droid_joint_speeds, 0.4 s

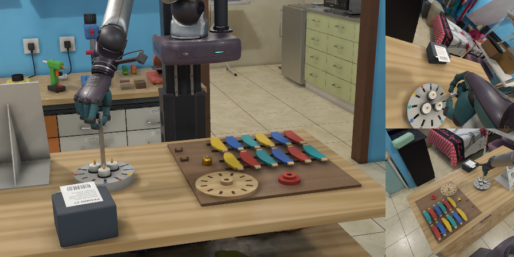R joints 44 56 17 77 -50 16 42, 618 -353 145, 0 0 -100, 82 -58 0, 5, tips 17 33 105, 21 62 109, 7 45 69, -10 41 62, -22 41 56. Torso joints 829. Base. Camera 1966 -396 561, -93 20 -30, 21 98 -3

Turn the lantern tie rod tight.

[0.00, 0.00, 0.00, 0.00, 0.00, 0.00, 0.00, 1.00, 0.001, 0.022, -0.005, 0.000, -0.024, -0.008, 0.000, 0.000, 0.000, 0.000, 0.000, 0.000, 0.000, 0.000, 0.000, 0.000, 0.000, 0.000, 0.000]
